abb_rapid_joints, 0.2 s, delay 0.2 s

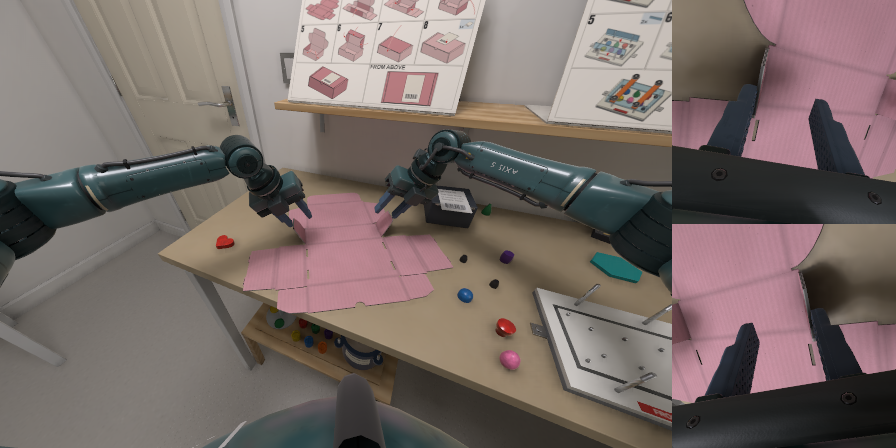R joints 90 30 -88 71 -78 67 -150, 606 -95 79, 20 43 -88, 19 -90 -40, 44. L joints 92 43 -90 95 87 -63 68, 560 133 80, 34 -33 -88, 19 -89 41, 44. Torso joints 252. Base. Camera 111 6 413, 79 6 -61, 7 -100 0
T_ROB_R: MoveAbsJ [90.1,29.8,-87.8,70.7,-78.1,66.8,-149.7], vmax, fine, tool0;
T_ROB_R: g_MoveTo 44.1;
T_ROB_L: MoveAbsJ [91.6,42.9,-89.9,94.9,87.0,-63.1,68.5], vmax, fine, tool0;
T_ROB_L: g_MoveTo 44.3;
Set_torso [252.4];
Set_base [0.0,0.0,0.0];

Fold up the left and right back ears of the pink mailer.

T_ROB_R: MoveAbsJ [88.5,25.9,-88.2,71.3,-79.1,64.1,-145.7], vmax, fine, tool0;
T_ROB_R: g_MoveTo 40.1;
T_ROB_L: MoveAbsJ [89.5,36.8,-90.0,91.5,85.1,-60.8,71.2], vmax, fine, tool0;
T_ROB_L: g_MoveTo 40.3;
Set_torso [250.1];
